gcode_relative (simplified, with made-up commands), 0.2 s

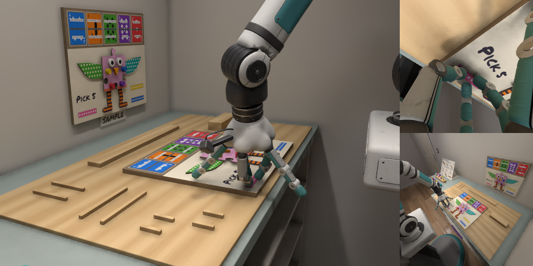R 382 154 35, 0 -27 -96, 0 -96 27, 18, tips 0 -13 143, 112 -36 130, 11 15 147, -11 15 146, -112 -37 130. Base. Camera 174 867 336, 40 -88 -27, -91 -42 0

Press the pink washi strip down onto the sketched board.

G91 G1 X0.8 Y-0.3 Z16.5 A0.0 B0.0 C0.0 S25.0
M100 (thumb) 0.0 -3.4 2.1
